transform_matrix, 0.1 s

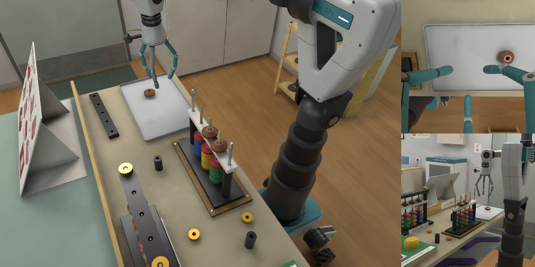R 371 -382 156, -1 1 -100, -50 -86 0, 63, tips 0 -38 200, 33 18 200, -33 19 199. Base. Camera 607 465 765, -30 -63 -71, -91 42 0
matrix: 0.864 -0.503 -0.006 0.371 -0.503 -0.864 0.005 -0.382 -0.008 -0.001 -1.000 0.156; gripper: 0.063; thumb: 0.000 -0.038 0.200; index: 0.033 0.018 0.200; middle: -0.033 0.019 0.199
base: 0.000 0.000 0.000

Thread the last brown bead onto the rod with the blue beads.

matrix: 0.865 -0.503 0.001 0.378 -0.503 -0.865 0.002 -0.447 0.000 -0.003 -1.000 0.116; gripper: 0.062; index: 0.033 0.018 0.199
